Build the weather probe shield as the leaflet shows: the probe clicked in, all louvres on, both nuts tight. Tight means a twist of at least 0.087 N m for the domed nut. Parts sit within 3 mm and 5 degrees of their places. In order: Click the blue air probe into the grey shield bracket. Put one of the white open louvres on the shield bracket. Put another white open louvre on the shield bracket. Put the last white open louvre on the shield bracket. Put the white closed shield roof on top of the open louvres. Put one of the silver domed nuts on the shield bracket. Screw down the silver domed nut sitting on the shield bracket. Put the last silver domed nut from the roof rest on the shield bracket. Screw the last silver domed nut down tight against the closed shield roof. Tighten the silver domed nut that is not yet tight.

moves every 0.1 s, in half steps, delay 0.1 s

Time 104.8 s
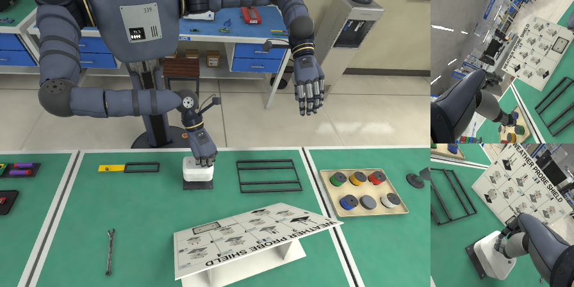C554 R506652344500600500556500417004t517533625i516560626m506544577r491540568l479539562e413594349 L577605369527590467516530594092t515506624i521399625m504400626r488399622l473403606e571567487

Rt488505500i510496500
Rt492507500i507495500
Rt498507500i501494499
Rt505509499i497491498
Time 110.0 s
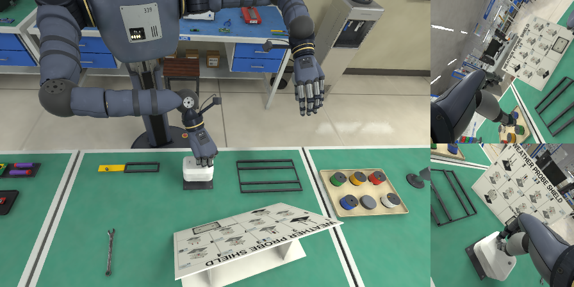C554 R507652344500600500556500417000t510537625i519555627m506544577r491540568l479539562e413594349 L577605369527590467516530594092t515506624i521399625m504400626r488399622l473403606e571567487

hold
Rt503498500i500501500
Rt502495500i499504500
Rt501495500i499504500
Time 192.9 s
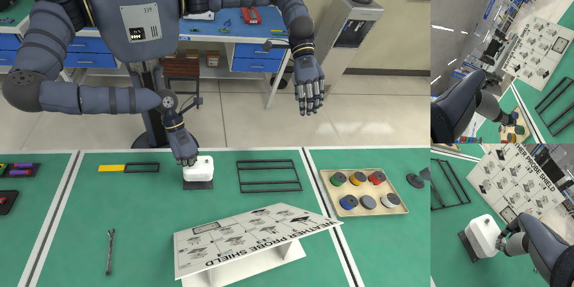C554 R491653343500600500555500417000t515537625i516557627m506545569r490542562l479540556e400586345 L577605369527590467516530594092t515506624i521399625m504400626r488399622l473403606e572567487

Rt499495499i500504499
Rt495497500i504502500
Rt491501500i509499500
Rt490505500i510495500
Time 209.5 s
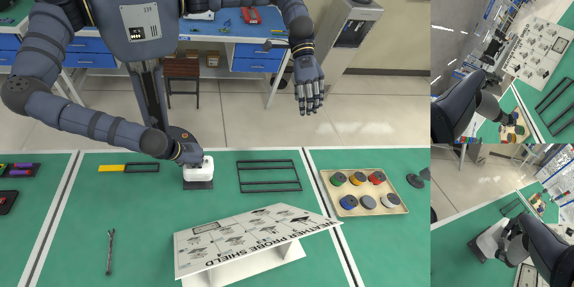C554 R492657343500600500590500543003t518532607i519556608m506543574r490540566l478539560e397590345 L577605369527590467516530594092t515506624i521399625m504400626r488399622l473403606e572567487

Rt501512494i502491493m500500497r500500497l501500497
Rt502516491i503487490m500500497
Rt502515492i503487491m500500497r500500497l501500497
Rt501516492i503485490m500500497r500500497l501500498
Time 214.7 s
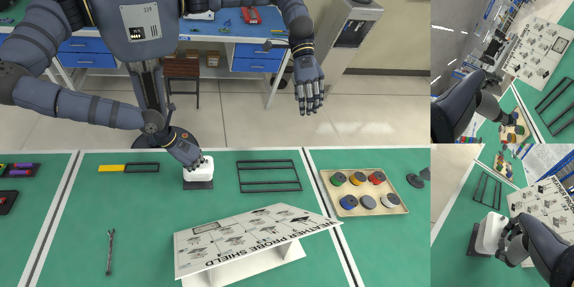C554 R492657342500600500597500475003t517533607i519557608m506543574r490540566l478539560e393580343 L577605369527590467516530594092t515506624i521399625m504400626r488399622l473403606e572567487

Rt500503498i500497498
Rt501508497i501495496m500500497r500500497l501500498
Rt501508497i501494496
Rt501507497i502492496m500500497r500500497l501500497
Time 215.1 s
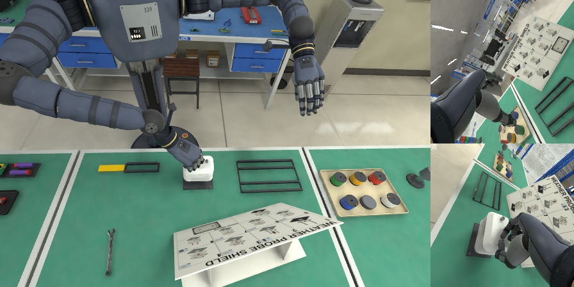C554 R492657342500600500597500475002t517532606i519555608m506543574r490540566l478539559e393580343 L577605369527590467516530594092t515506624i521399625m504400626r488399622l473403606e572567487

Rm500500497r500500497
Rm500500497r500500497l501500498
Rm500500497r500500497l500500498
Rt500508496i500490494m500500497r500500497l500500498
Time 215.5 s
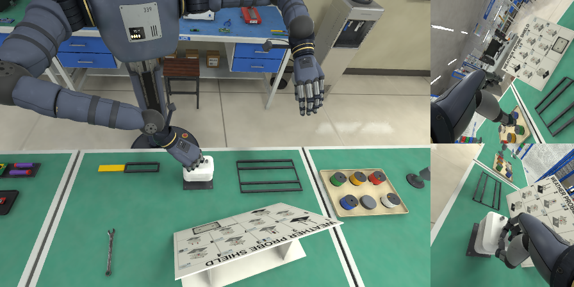C554 R492657342500600500597500474000t518534606i520555609m507543569r490540561l479539556e393580343 L577605369527590467516530594092t515506624i521399625m504400626r488399622l473403606e572567487

R500500503500514500500t501509495i501488492m500500497l500500498
R498500501500530500500t501508496i502489493m500500497r500501497l500501498
R497500500500538500500t501507497i502490494m500500497l500501498
R498500501500540500500t501508496i501489493m500501498e511514502
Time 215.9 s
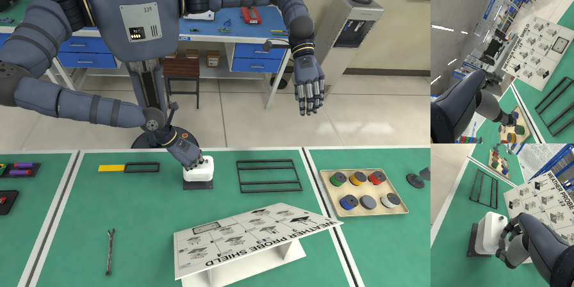C554 R492657342500600500594500465000t517534606i520556609m507543565r491540558l479540553e393582344 L577605369527590467516530594092t515506624i521399625m504400626r488399622l473403606e572567487

R498500501500540500500t502510495i500488492r499501499l500501499
R497500500500540500500t503512494i503486491m500501499l500501499
R497502500500540500500t503513493i503485490r499502499
R498502501500540500500t503515492i504484489
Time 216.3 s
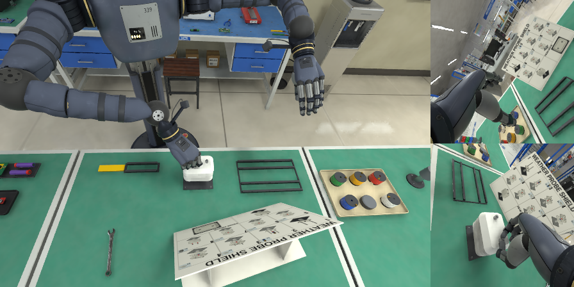C554 R492657342500600500579500439001t516534606i519555609m507544563r490541556l478541551e395585344 L577605369527590467516530594092t515506624i521399625m504400626r488399622l473403606e572567487

R500502503501538502500e528510504
R500500503501538502500
R500500503500538500500
R500502503500538500500
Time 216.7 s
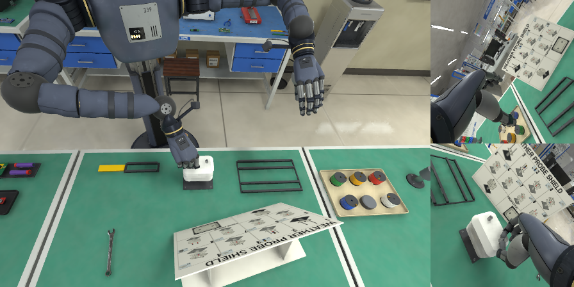C554 R491657342500600500559500419000t516535606i519555608m507545563r490543556l478542551e400587345 L577605369527590467516530594092t515506624i521399625m504400626r488399622l473403606e572567487

R500502503500540500500e532506506
R498502504501536502500
R500500503500522503500
hold
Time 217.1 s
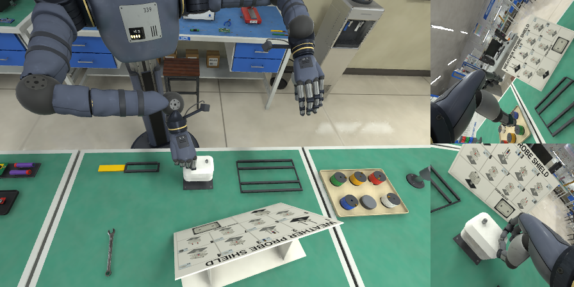C554 R491657342501600500534500406000t515535606i519555608m507545563r490543556l478542551e406589346 L577605369527590467516530594092t515506624i521399625m504400626r488399622l473403606e572567487

R500502503500502500500
hold
hold
Rt505511494i503488492
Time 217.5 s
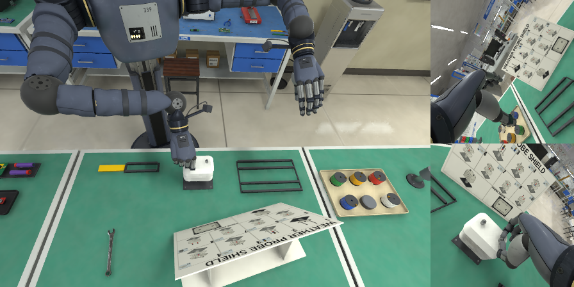C554 R491657342500600500530500405000t515535606i519555608m507545563r490543556l478542551e407590347 L577605369527590467516530594092t515506624i521399625m504400626r488399622l473403606e572567487

Rt502504498i501496497
Rt500499500i500501500
Rt500497500i500502500
Rt500495502i500503500
R500500500t500495501i500504500
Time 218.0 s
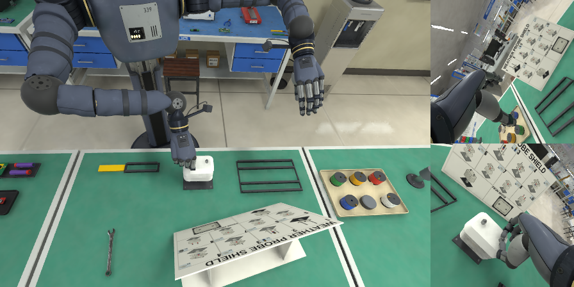C554 R491657342500600500530500405003t515533606i519557608m507545563r490543556l478542551e407590347 L577605369527590467516530594092t515506624i521399625m504400626r488399622l473403606e572567487

Rt501498500i499507500m500499505r500498504l500499501
Rt502501499i499505500m500498507r500499504l501498505
Rm500498507r500498507l500499504
Rm500500506l500499503
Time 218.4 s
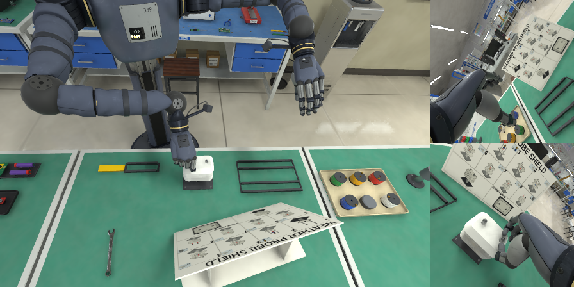C554 R491657343500600500530500405008t516530607i518563608m507543568r490541560l478540554e407590347 L577605369527590467516530594092t515506624i521399625m504400626r488399622l473403606e572567487

R500500500500494500500m500501504r500500503l500500502
R502500499500462500500t501500500m500501503r500500502
R502500499500428500500r500500502l501500502
R500498500500412500500r500500502e439474488
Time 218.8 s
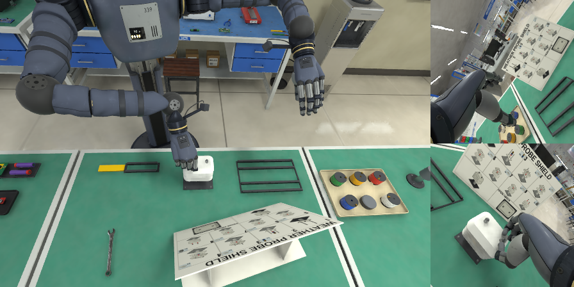C554 R492657342500600500547500412008t517531606i518564608m507543573r490540564l478540557e404589346 L577605369527590467516530594092t515506624i521399625m504400626r488399622l473403606e572567487

R500498500502410499500l500500502
R500498500502414499500l500500502e462466493
R501500502502418499500t500501500i500498499e488450494
R504498499500442497500t500505500i501494500
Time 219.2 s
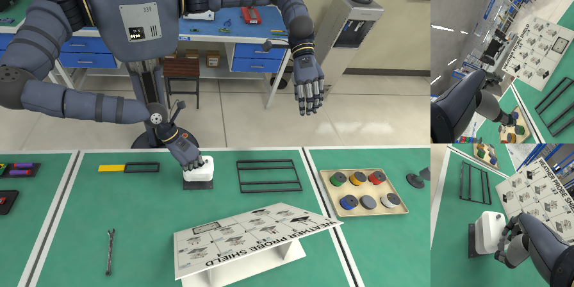C554 R491658343499600500590501457008t518531606i518564608m507543574r490541566l478539559e394583344 L577605369527590467516530594092t515506624i521399625m504400626r488399622l473403606e572567487

R503496498500474497500
Rt500502500i501495500
Rt500498500i501494500
R500500497500500500500
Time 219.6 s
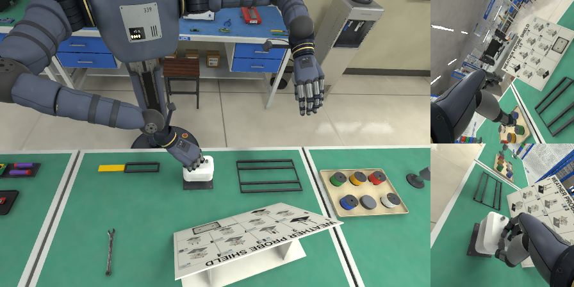C554 R492657343500600500597500475002t518533607i519557608m507543574r490541566l478539560e394578343 L577605369527590467516530594092t515506624i521399625m504400626r488399622l473403606e572567487

Rt500500499i500499499
Rt501507496i501494495m500500499r500500499l501500499
Rt501514493i502489492m500500497r500500497l501500497
R498500501t502516492i503486490
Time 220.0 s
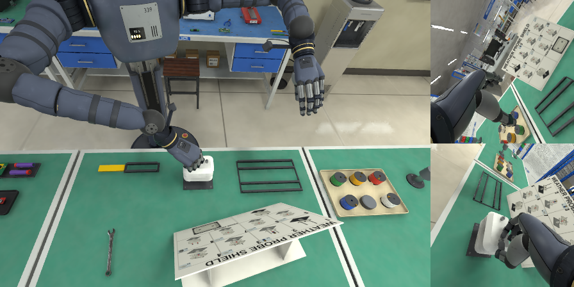C554 R492657342500600500597500475001t518534606i519555608m507544573r490541565l479539559e394578343 L577605369527590467516530594092t515506624i521399625m504400626r488399622l473403606e572567487

Rt501510495i502490493m500500497r500500497l501500497
Rt500505498i501493496m500500497r500500497
Rt501507497i502492495m500500497l500500498
Rt501505498i502493496m500500497r500500497l500500498
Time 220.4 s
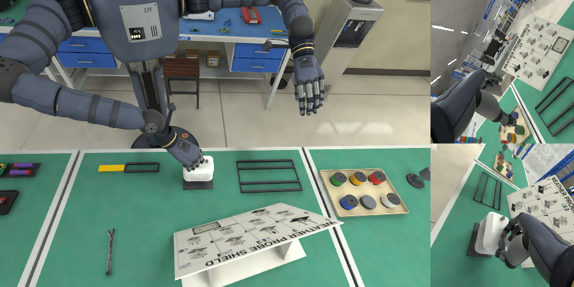C554 R492657342500600500597500475000t517534606i519556608m507544569r490540561l479540556e394578343 L577605369527590467516530594092t515506624i521399625m504400626r488399622l473403606e572567487

Rm500500497l500500498
Rt501506497i501492495m500500497r500501497l500501498
R500500503500510500500t501508495i501490493m500500497l500501498
R498500501500526500500t501510495i501489493r500501498
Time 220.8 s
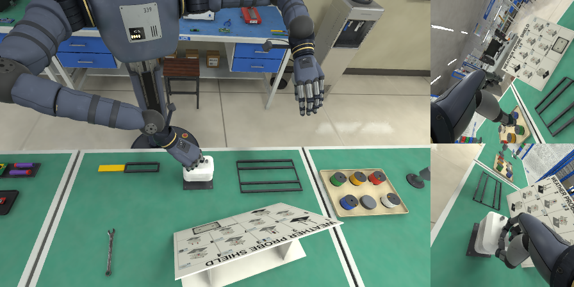C554 R492657342500600500597500474000t518534606i520555608m507544565r490541558l478540553e394578343 L577605369527590467516530594092t515506624i521399625m504400626r488399622l473403606e572567487

R498500501500536500500t501511494i500488492m500501498r500501498l500501499
R500500500500540500500t502513493i500486491l500501499e511514502
R498500497500540500500i503485489r500501499
R498500497500540500500t504514492r500502499
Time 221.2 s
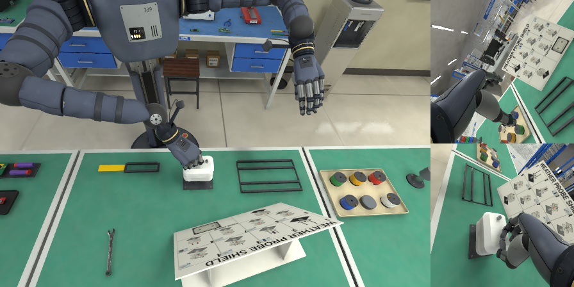C554 R492657343500600500587500451001t515535606i519556609m507545563r490542556l478541551e395581344 L577605369527590467516530594092t515506624i521399625m504400626r488399622l473403606e572567487

R496502495498540501500
R496500495498540501500
R494500495500540500500
R494500495500540500500e522506503
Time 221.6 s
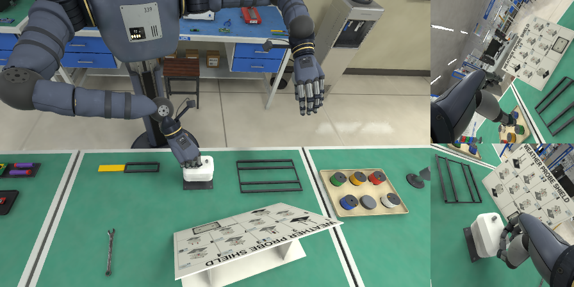C554 R492657343500600500569500428001t515535606i519556608m507545563r490543555l478542551e398585344 L577605369527590467516530594092t515506624i521399625m504400626r488399622l473403606e572567487

R494500495500540500500
R492500496500540500500
R491500494501540502500
R489500495500540503500
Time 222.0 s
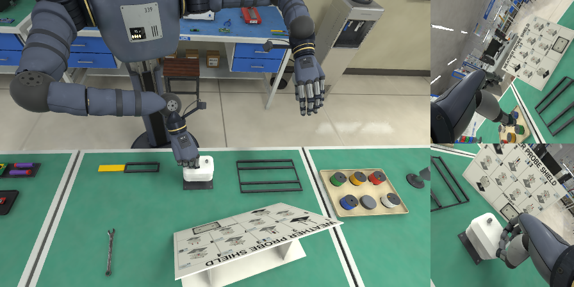C554 R492657343501600500549500413000t517535606i519555608m507545563r490543555l478542551e403587345 L578605369527590467516530594092t515506624i521399625m504400626r488399622l473403606e572567487

R489500495498530501500
R488500497500516500500t503516491i503484490
hold
hold
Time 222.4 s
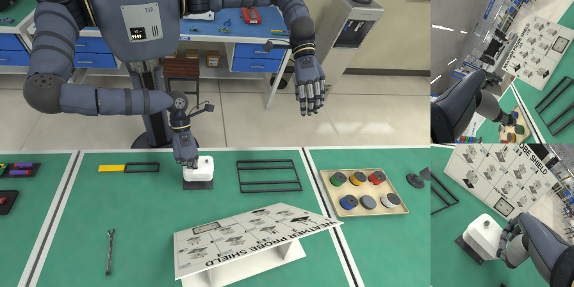C554 R493657343500600500531500405000t516535606i519553606m507545563r490543555l478542551e408589347 L578605369527590467516530594092t515506624i521399625m504400626r488399622l473403606e572567487

R494498499500500500500t504516491i502489494
Rt502515493i502489493
hold
Rt502515492i502488492
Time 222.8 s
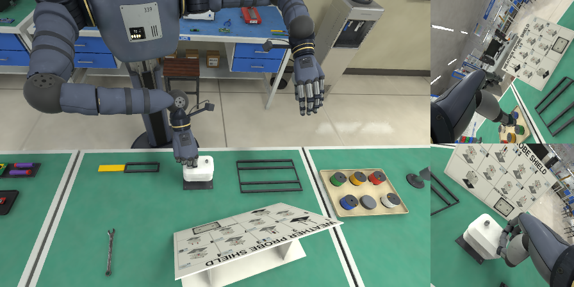C554 R493657344501600500530500405000t518540605i520548606m507545563r490543555l478542551e408589347 L577605369527590467516530594092t515506624i521399625m504400626r488399622l473403606e572567487

Ri503487491
R499500498t503516491
Rt503515491i503488491
hold
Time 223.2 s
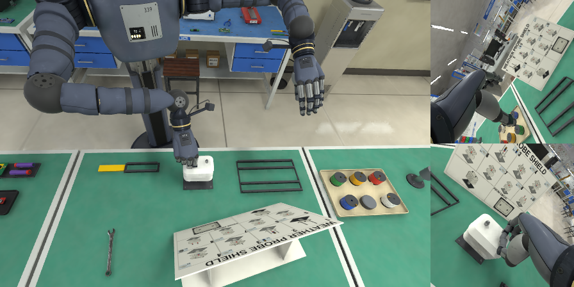C554 R493657344500600500530500405000t517540605i520548606m507545563r490543555l478542551e408589347 L577605369527590467516530594092t515506624i521399625m504400626r488399622l473403606e572567487

Rt502514491i503489491
R500500500
Rt502513491i503490491
Rt502512491
Ri503491491
Rt502510491i503492492
Rt501505495i502498496m500500502r499499502l500499501
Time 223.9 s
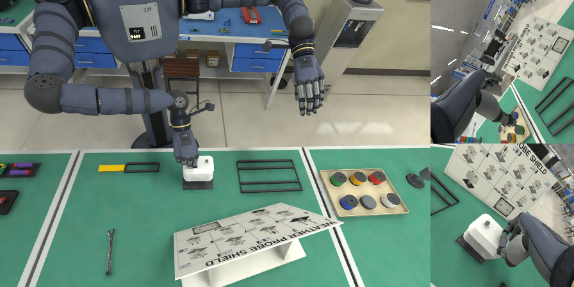C554 R493657344500600500530500405000t517540604i520549605m507545563r490543555l478542551e409589347 L577605369527590467516530594092t515506624i521399625m504400626r488399622l473403606e572567487

Rt500493501i500510502m500499504r500498506l500499503
Rt499487502i498519504m499499509r500499506l501497506
Rt500486503i497518504m499501507r500498508l501498507
Ri498509502m500500506
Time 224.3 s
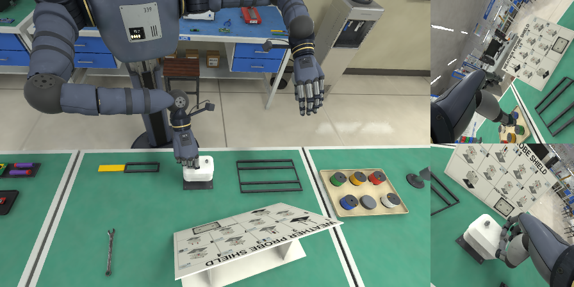C554 R493657344500600501530500405007t517531605i520563607m506543570r490542561l478539556e409589347 L577605369527590467516530594092t515506624i521399625m504400626r488399622l473403606e572567487

Rt500498500i499501500m500500503
Rt500501499i499498500m500499502
R497500500500494500500t500502500i499498500
R494502495498462501500t500502500i499498500
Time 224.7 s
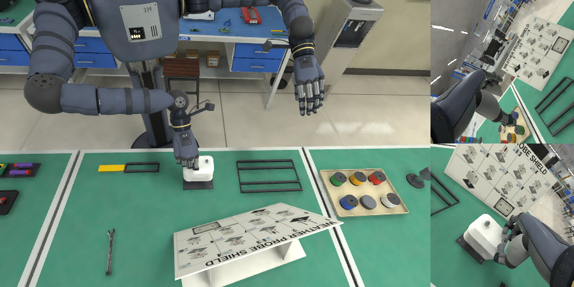C554 R493657344500600501530500405013t517527605i518567608m506543574r490540566l479539559e409589347 L577605369527590467516530594092t515506624i521399625m504400626r488399622l473403606e572567487

R490504490498428501500t500502500
R491502491500412500500t500502500i500499500e432470485
R496500498502410499500i500499500e447464489
R501500502502414499500t500501501
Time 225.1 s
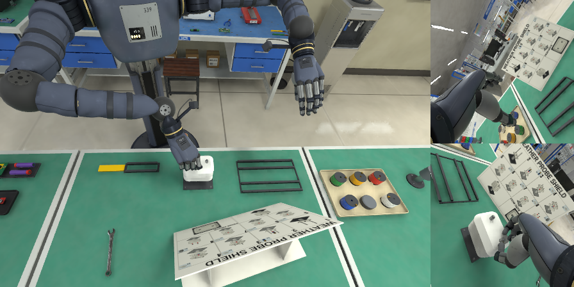C554 R491657342499600500573501432010t517529605i518565608m506543574r490540566l479539559e399586345 L577605369527590467516530594092t515506624i521399625m504400626r488399622l473403606e572567487

R501500502502418499500t500499501e486454495
R503498500500442497500t500503501i500496500
R502496496500474497500
Rt500504500i500496500
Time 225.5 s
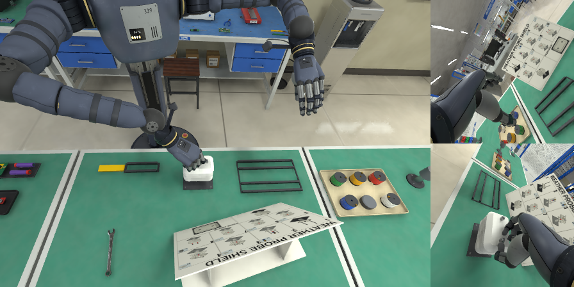C554 R492657343500600500596500472009t517530606i518564608m506543574r490540566l479539559e395577343 L577605369527590467516530594092t515506624i521399625m504400626r488399622l473403606e572568487

Ri501496500
R500500500500500500500t500498500i501496500
Rt500497500i500495500
Ri500495500
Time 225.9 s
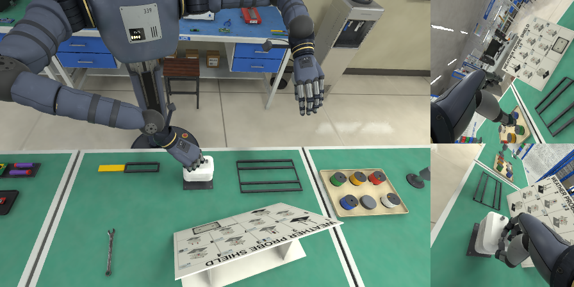C554 R492657342500600500597500475004t517532607i519558609m506543574r490540566l479539559e395577343 L577605369527590467516530594092t515506624i521399625m504400626r488399622l473403606e572568487

Ri500495500
R498500501t500501500i500500499
Rt501506498i501496497m500500499r500500499l500501499
Rt501512495i502491493m500500497r500500497l501501498
Rt502516492i503486490l501500497
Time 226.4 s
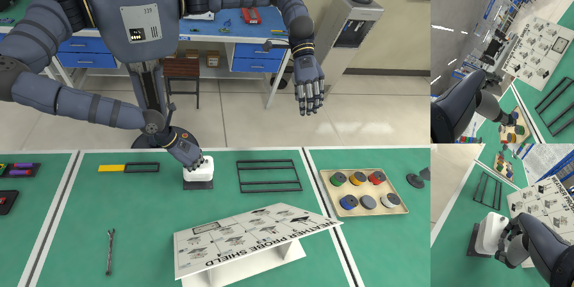C554 R492657342500600500597500475002t517532606i519555608m506543574r490540566l478539559e395577343 L577605369527590467516530594092t515506624i521399625m504400626r488399622l473403606e572568487

Rm500500497r500500497l501501497
Rt502512493i503486491m500500497r500500497
Rt501514493i503485490m500500497r500500497l500500498
Rt501514492i503484489m500500497r500500497l500500498
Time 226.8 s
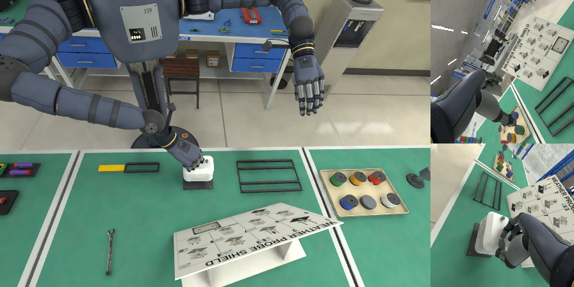C554 R492657342500600500597500475000t518535606i519555608m506543570r490540562l479540556e395577343 L577605369527590467516530594092t515506624i521399625m504400626r488399622l473403606e572568487

Ri504483489m500500497l500500498
Rt502514492m500500497r500501497l500501498
hold
R498500501500510500500m500501498l500501498
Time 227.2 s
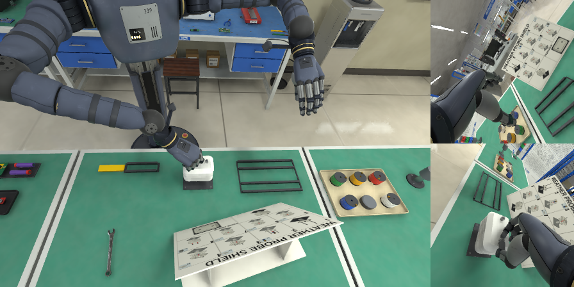C554 R492657342500600500597500475000t517534606i519555609m506543566r490540559l478540553e395577343 L577605369527590467516530594092t515506624i521399625m504400626r488399622l473403606e572568487

R498500501500526500500
R498500501500536500500i504483488m500501498r500501499l500501499
R497500500500540500500
R497502500500540500500e511512502
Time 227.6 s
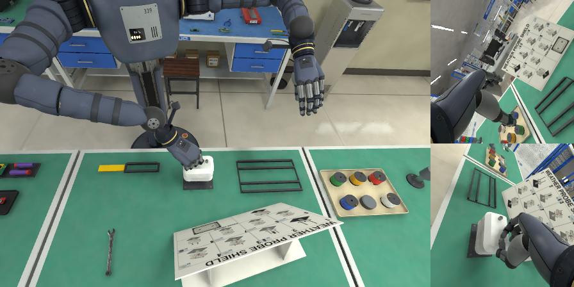C554 R492657342500600500592500461000t516534606i519555609m506544564r490541557l478542551e394579343 L577605369527590467516530594092t515506624i521399625m504400626r488399622l473403606e572568487

R498502501500540500500i504483488r499501499
R498502501500540503500
R498502501501540502500
R498502501500540500500
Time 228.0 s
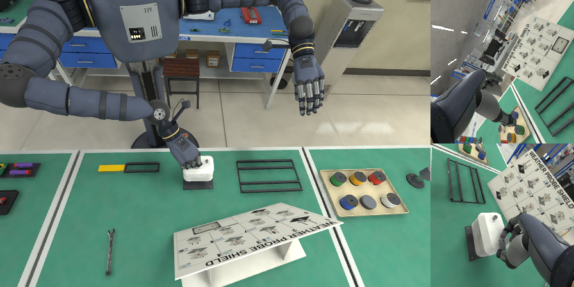C554 R492657342500600500577500436001t515534606i519555609m506545563r490542556l478542551e397582344 L577605369527590467516530594092t515506624i521399625m504400626r488399622l473403606e572567487

R498502501500540500500
R500502503501538502500
R500502503501538502500
R501502504498538501500e535506507
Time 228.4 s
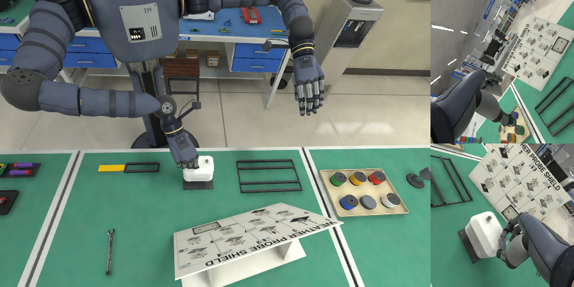C554 R491657342500600500555500416000t515535606i519555609m506545563r489542556l478542551e401586345 L577605369527590467516530594092t515506624i521399625m504400626r488399622l473403606e572567487

R501502504498538501500
R502500503500528500500
R502500503501514502500
hold
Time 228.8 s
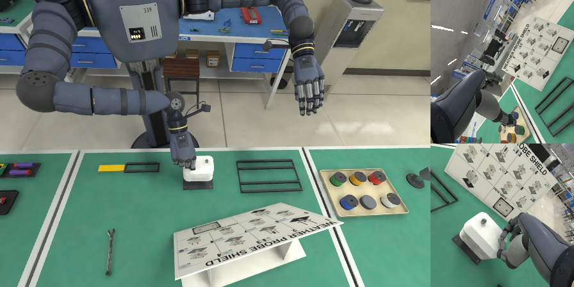C554 R491657342500600500532500405000t515535606i519554608m506545563r489542556l478542551e407587346 L577605369527590467516530594092t515506624i521399625m504400626r488399622l473403606e572567487

hold
Rt506514493i504485489r500501500
Rt503507497i502492496
Rt500499500i500499500r500499500
Rt500498500i500502500r500499500
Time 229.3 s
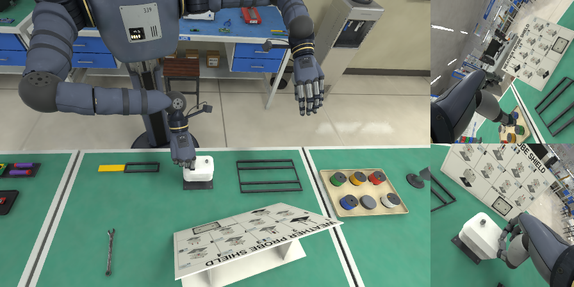C554 R491657342500600500530500405000t515535606i519554609m506545563r490543556l478542551e407587346 L577605369527590467516530594092t515506624i521399625m504400626r488399622l473403606e572567487

Rt500497500i499503500
Rt500496501i499504499
Rt501495501i499508499m500499503r500499502l500499502
Rt502499500i499506499m500499507r500499504
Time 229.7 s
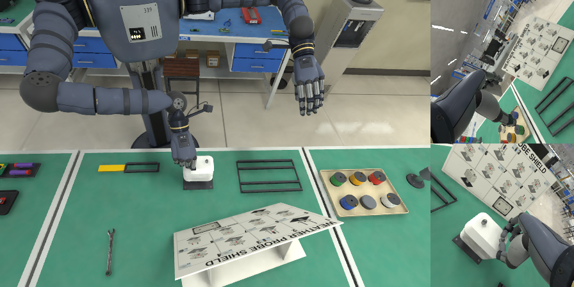C554 R491657343500600500530500405005t515531606i518558609m506545563r490542556l478542551e408587346 L577605369527590467516530594092t515506624i521399625m504400626r488399622l473403606e572567487

Rm500499508l501498505
R500492500500498500500t502502499m500500506r500499506l501499503 L499500498
R500478500500494500500t501501500m500500505
R502470499500478500500i500499500m500500502r500500504l501499503 L500500500
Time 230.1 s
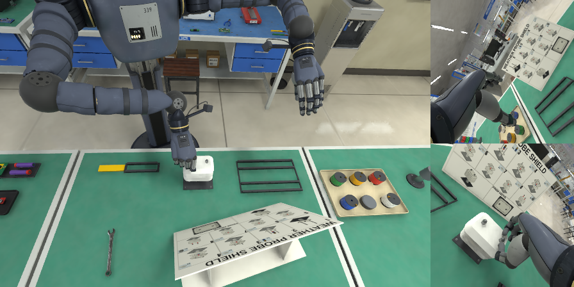C554 R491657343500600500531500405008t517530606i518564608m506543571r490540561l478540555e408587346 L577605369527590467516530594092t515506624i521399625m504400626r488399622l473403606e572567487

R503470500500456500500m500500502r500500502e466472490
R508478501500438500500r500500502e460468489
R518486501502428499500l500500502e465478493
R526494501502426499500e475486496
